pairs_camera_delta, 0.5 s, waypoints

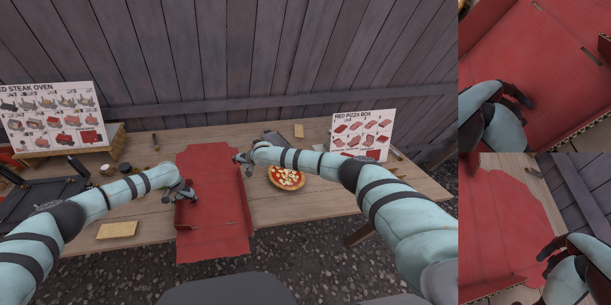R 55 72 794, 3 64 77, -69 -55 48, 40, tips 13 3 97, 13 75 98, 5 37 62. L -195 217 732, -38 73 57, -88 -9 -47, 40, tips 13 -4 98, 13 -75 98, 5 -37 63. Base. Head -8 44. Camera 695, 0 -71 -71

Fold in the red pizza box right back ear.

R: position x=+1 y=-30 z=+45 rotation rx=+8.1 ry=+6.2 rz=+21.3 grip=+1 index index_x=+0 index_y=+0 index_z=+0 middle middle_x=+0 middle_y=+0 middle_z=+0 | L: position x=+0 y=+2 z=+1 rotation rx=-0.2 ry=-0.3 rz=+0.3 grip=+3 thumb thumb_x=+1 thumb_y=+0 thumb_z=-1 index index_x=+0 index_y=-7 index_z=+0 middle middle_x=+0 middle_y=+1 middle_z=+0 | base forward=+0 left=+0 turn_left=+0.0
